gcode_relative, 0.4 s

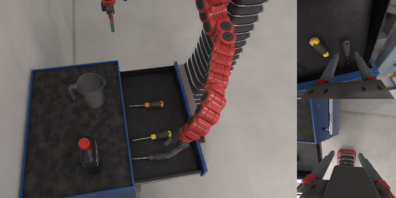R 592 52 232, 0 0 -100, 0 -100 0, 80. L 416 743 87, 47 5 -88, 8 99 10, 52. Camera 586 1093 1177, -10 -50 -86, -99 16 2

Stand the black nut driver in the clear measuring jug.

T1 G91 G1 X-0.2 Y-0.6 Z-1.6
T2 G91 G1 X0.1 Y0.1 Z-1.5
